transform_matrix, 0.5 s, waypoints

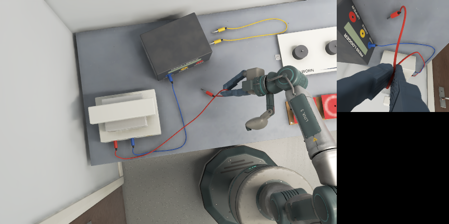R 495 157 1122, 13 68 -72, -98 19 1, 2. Base. Camera 335 393 2311, 11 -2 -99, -21 -98 -1
matrix: -0.144 -0.981 0.131 0.495 -0.705 0.195 0.682 0.157 -0.694 0.006 -0.719 1.122; gripper: 0.002
base: 0.000 0.000 0.000

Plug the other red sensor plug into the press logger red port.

matrix: -0.104 -0.991 0.083 0.463 -0.736 0.133 0.663 0.071 -0.669 0.008 -0.744 1.005; gripper: 0.000
